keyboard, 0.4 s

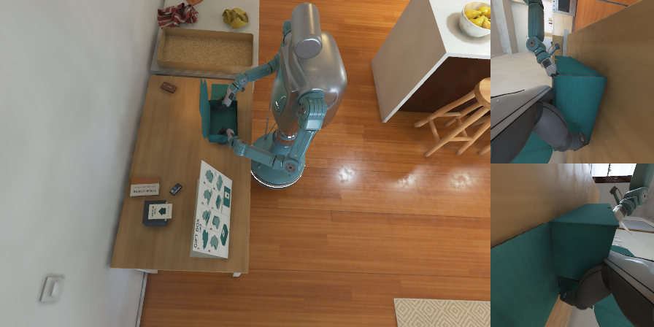R -83 1516 1068, -78 62 3, -4 0 -100, 15, tips 14 30 124, 21 60 125, 4 61 125. L -50 1502 823, -67 73 13, -5 13 -99, 41, tips 15 -19 124, 21 -75 126, 4 -75 125. Base. Camera 1544, 6 91 41, 100 -6 0

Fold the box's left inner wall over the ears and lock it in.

R> a4 z2 thumb 1 0 0 L> x1
